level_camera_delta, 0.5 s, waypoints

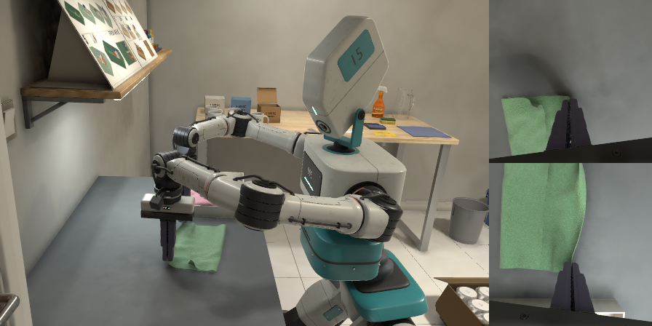R -160 599 1170, -2 100 -7, -99 -1 11, 2. L -170 602 957, -2 100 3, -100 -2 1, 3. Base. Camera 632, 2 33 94, 100 -5 0

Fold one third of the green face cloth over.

R532471497502498516501 L529474499503504517501 B500500500
